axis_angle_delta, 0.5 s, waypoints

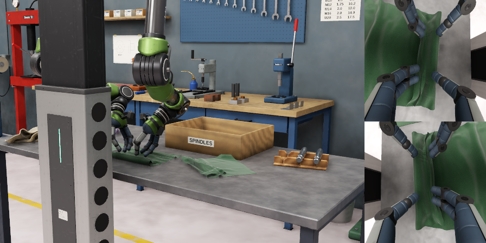R 160 -51 43, -16 42 -89, 98 0 -17, 23, tips 0 -21 145, 12 20 146, -12 19 146. L 164 50 42, -15 -42 -89, -99 0 17, 23, tips 0 21 145, 12 -19 147, -12 -19 147. Base. Camera -1112 -1195 458, 79 59 -17, 60 -80 0

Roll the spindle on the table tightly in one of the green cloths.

right position: -0.3 0.0 -1.0; rotation: -0.03 1.00 0.01 2.0; gripper: 2.3; thumb: 0.0 -0.1 0.0; index: 0.0 0.0 0.0; middle: 0.0 0.0 0.0
left position: -0.3 0.0 -0.8; rotation: 0.04 1.00 -0.01 2.2; gripper: 2.3; thumb: 0.0 0.0 0.0; index: 0.0 0.0 0.0; middle: 0.0 0.0 0.0
base: 0.0 0.0 0.0
